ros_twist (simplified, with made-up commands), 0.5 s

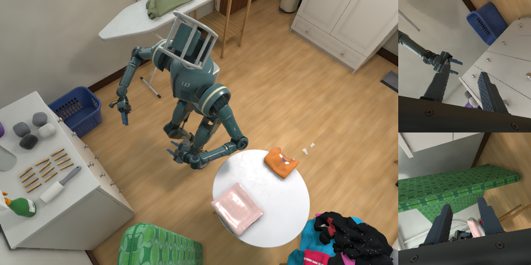R 445 -163 865, 48 81 -34, -23 -26 -94, 40. L 322 152 864, 14 -93 -35, 80 31 -52, 44. Base. Camera 590 684 2134, -32 -34 -88, -76 65 2

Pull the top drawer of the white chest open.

right_twist: {linear: {x: 0.074, y: 0.011, z: -0.004}, angular: {x: 0.03, y: -0.02, z: -0.31}}
right_gripper: {position: 0.043}
left_twist: {linear: {x: -0.001, y: 0.025, z: 0.002}, angular: {x: 0.10, y: -0.67, z: -0.24}}
left_gripper: {position: 0.047}
cmd_vel: {linear: {x: 0.000, y: 0.000}, angular: {z: 0.000}}
